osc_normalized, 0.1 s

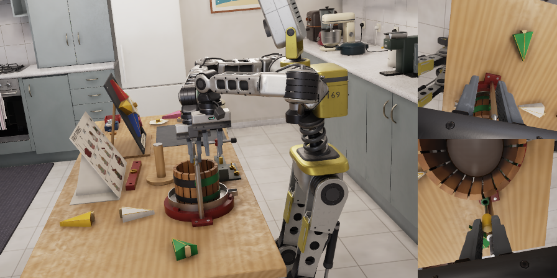R 420 146 214, 0 17 -99, -100 0 0, 14. L 369 310 292, 0 0 -100, 100 0 0, 27. Base. Camera 467 1764 776, -6 -95 -29, -99 8 -8

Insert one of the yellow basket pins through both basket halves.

[0.009, -0.003, -0.038, 0.000, 0.000, 0.000, 1.00, 0.000, 0.000, 0.000, 0.000, 0.000, 0.000, 0.51, 0.000, 0.000, 0.000]
